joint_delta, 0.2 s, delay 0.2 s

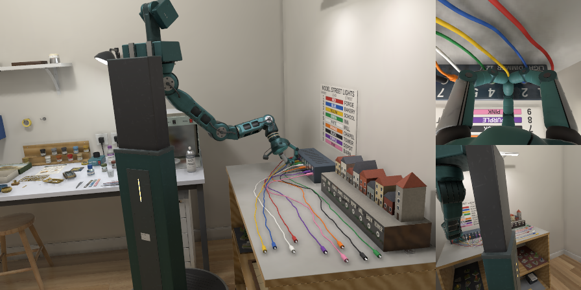R joints 44 38 62 -37 -93 -37, 448 -482 40, 33 -54 -78, 94 12 32, 0, tips 0 -9 138, 9 5 138, -5 3 134. Torso joints 666. Base. Camera -1257 -939 572, 86 45 -24, 45 -89 -7

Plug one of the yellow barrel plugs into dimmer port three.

R499498502500498500514t500494499i505503499m492505502 B500500500
